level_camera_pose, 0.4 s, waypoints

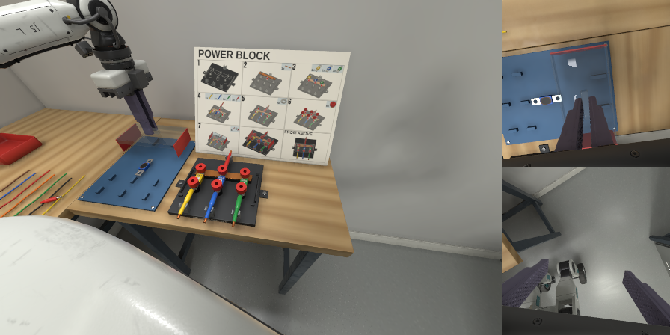R 408 178 16, 0 100 0, 69 0 -73, 128. L -305 278 438, 0 100 -1, 15 1 99, 11. Base. Camera 364, 0 71 70, 100 0 0
R602545254500600500569500427128 L424570360500600499515501599011 B500500500

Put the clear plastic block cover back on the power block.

R602544254 L434560325500600500515501599000
